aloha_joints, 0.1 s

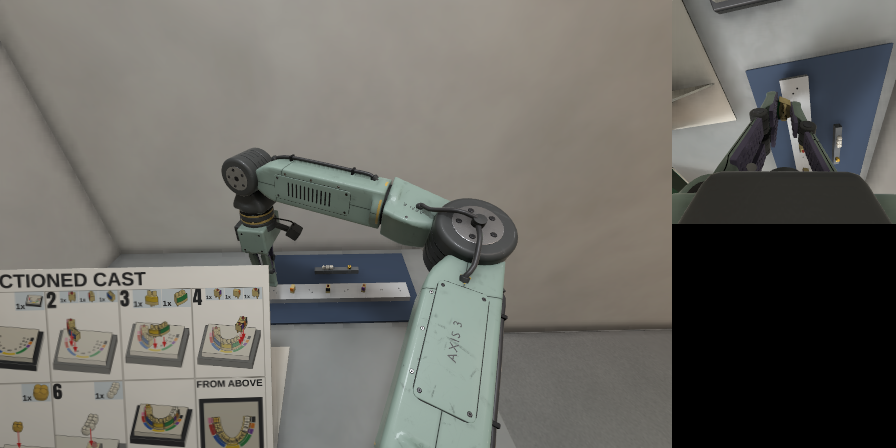R joints 26 108 -82 101 110 -94 -12, 659 223 98, 0 0 -100, 100 -2 0, 15. Torso joints 617. Base. Camera 244 12 518, 83 12 -54, 14 -99 0
[0.456, 1.891, -1.423, 1.764, 1.915, -1.649, -0.209, 0.12, 0.617, 0.000, 0.000, 0.000]

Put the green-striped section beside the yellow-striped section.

[0.355, 1.886, -1.426, 1.740, 1.908, -1.655, -0.306, 0.06, 0.617, 0.000, 0.000, 0.000]
